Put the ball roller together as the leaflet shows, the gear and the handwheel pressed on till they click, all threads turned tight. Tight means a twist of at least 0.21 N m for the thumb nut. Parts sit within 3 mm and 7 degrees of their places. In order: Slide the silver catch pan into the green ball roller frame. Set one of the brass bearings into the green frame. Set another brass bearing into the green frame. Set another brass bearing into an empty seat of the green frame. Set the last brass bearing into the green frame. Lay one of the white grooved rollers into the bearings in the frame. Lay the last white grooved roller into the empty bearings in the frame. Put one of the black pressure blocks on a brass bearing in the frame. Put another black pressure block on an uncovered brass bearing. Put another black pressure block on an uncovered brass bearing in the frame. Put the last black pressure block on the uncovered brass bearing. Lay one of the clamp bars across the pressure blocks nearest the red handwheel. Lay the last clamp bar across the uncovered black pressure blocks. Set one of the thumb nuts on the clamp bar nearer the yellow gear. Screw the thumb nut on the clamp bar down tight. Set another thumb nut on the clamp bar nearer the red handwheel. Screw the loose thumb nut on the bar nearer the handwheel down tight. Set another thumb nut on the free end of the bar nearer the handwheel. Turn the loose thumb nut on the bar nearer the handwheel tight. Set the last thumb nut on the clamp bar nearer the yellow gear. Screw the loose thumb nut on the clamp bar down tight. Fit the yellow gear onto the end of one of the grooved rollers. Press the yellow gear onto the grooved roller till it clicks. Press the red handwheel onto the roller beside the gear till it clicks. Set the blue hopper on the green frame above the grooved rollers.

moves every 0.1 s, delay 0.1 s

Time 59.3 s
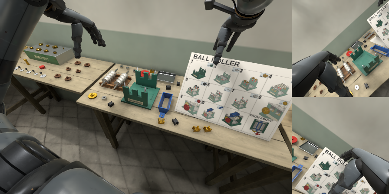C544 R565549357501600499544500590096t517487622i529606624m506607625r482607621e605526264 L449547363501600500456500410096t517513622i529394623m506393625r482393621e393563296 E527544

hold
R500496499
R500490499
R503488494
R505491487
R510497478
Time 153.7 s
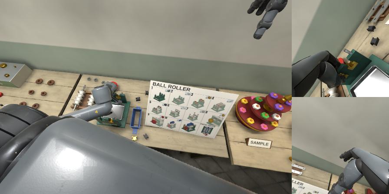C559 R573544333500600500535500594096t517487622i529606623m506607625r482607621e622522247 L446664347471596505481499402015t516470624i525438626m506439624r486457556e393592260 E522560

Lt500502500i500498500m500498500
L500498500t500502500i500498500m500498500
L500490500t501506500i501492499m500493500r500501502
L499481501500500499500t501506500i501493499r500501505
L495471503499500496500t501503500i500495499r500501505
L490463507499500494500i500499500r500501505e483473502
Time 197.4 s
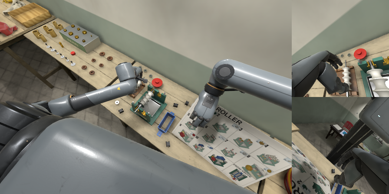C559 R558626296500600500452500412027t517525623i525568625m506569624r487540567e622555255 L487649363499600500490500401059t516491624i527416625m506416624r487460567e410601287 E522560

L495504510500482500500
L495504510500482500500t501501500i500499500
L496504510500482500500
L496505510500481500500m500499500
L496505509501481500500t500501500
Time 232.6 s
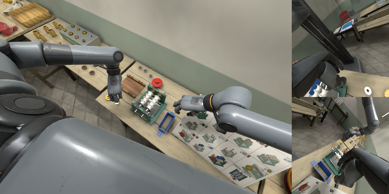C559 R544631305504600509410500544029t516524624i526570625m506570624r487540567e628563232 L460645333500600500489500599021t517472623i525435625m506435625r487460567e401556310 E522560

R500510508502518499500t500499500i500501500
R501510509501518499500t500499500
R501510509501518499500t500499500i500501500m500501500
R500509509502518499500
R500509508502519498500t500499500i500501500
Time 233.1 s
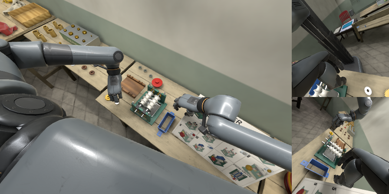C559 R544636310509599508431500572031t517523624i526571625m506571625r487540567e624577230 L460645333500600500489500599021t517472623i525435625m506435625r487460567e401556310 E522560

R501510508501519498500
R501510509501518499500t500499500m500501500
R502509509501518499500
R502509509501518498500t500499500i500501500
R501510508501518498500
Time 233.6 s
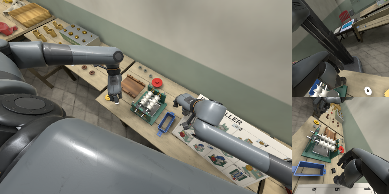C559 R545641315514599506461500592033t517522624i526572625m506572625r487540567e616591230 L460645333500600500489500599021t517472623i525435625m506435625r487460567e401556310 E522560

R501510508501518498500t500499500m500501500
R502509508500518498500
R502509509500518498500t500499500i500501500
R502509510501518499500e483514511
R502510509501518499500t500499500
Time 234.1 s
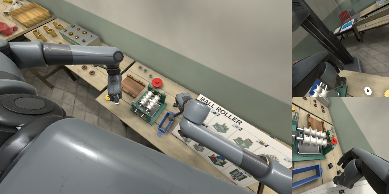C559 R546647320518598501494500600035t517521624i526573625m506573625r487540567e606601235 L460645333500600500489500599021t517472623i525435625m506435625r487460567e401556310 E522560

R502509509500518498500
R502509509500518498500t500499500m500501500
R502511511500516498500
R504516515500513499500
R506525524500508500500
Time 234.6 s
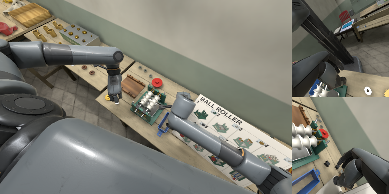C559 R547653326520598495527500596036t517520623i526573625m506574625r487540567e595607241 L460645333500600500489500599021t517472623i525435625m506435625r487460567e401556310 E522560

R508533531
R509533530e491498519 L500500500
R507529524
R504523515
R501517506
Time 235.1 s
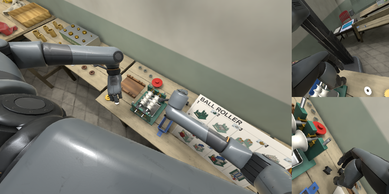C560 R551669340520598493532500595037t517520623i526573625m506574625r487540567e589608249 L460646333500600500489500599021t517472623i525435625m506435625r487460567e401556310 E522560

R501509501
hold
R500500500500500500500
R500500500
hold
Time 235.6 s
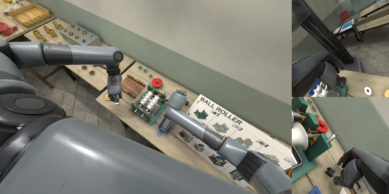C559 R551672341520598493531500595037t517520623i526573625m506574625r487540567e588608249 L460646333500600500489500599021t517472623i525435625m506435625r487460567e401556310 E522560

hold
R496506502500499500500
R493512504500498500500t500501500
R494516503t500505500i500498500m500498500r500500499
R498518501t500502500r500501500
R500515499t500503500r500501500
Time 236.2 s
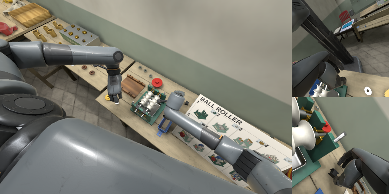C559 R549679342520598494530500596032t517523623i526572625m506573625r487540566e585609250 L460646333500600500489500599021t517472623i525435625m506435625r487460567e401556310 E522560

R500510499t501509498i500495499m500495499r500500498
R500505500t500502500i500499500m500499500r500499500
R500501500t501507499i500496499m500496499r500500499
Rt500495501i500501500m500501500r500500501
Rt500499500i500499500m500498500r500500501
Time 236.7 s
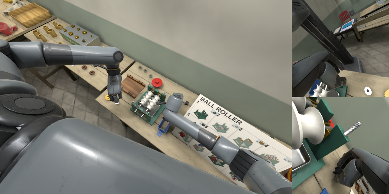C559 R549681342520598494530500595023t517529623i525568624m506569624r487540566e584610250 L460645333500600500489500599021t517472623i525435625m506435625r487460567e401556310 E522560

Rt499501501i500498501m500496501
hold
Rt500504500i500496500m500495500
Rt500505500i499494500m500494500
Rt500505500m500495500
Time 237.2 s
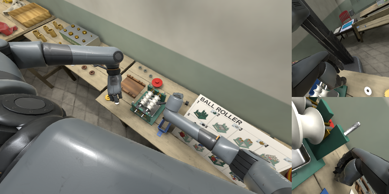C559 R549681342520598494530500595017t517530624i525565625m506563625r487540567e584610250 L460645333500600500489500599021t517472623i525435625m506435625r487460567e401556310 E522560

Rt500499500i500497500m500499500
Rt501507498i500497499m500497498r500500499
Rt502516495i500494498m500494497r500500497
Rt503522492i499491496m500491495
Rm500491496r500500497
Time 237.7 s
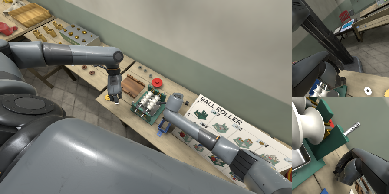C559 R549681342520598494530500595014t517532623i525563625m506562624r487540565e584610250 L460645333500600500489500599021t517472623i525435625m506435625r487460567e401556310 E522560

Rt502520493i499489497m500490496r500500497
Ri499489497r500500497
Rr500500497
hold
R500498500r500501497
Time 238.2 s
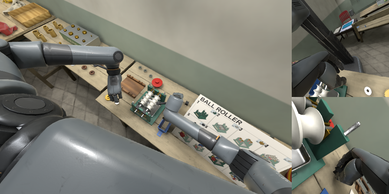C559 R549681342520598494530500595013t517532623i525563625m506562624r487540560e584610250 L460645333500600500489500599021t517472623i525435625m506435625r487460567e401556310 E522560

R500490500
R499480500500501500500e507496501
R496468501500504500500r500501498e505495504
R493459502500506500500e501497507
R488455504500507500500e495497510
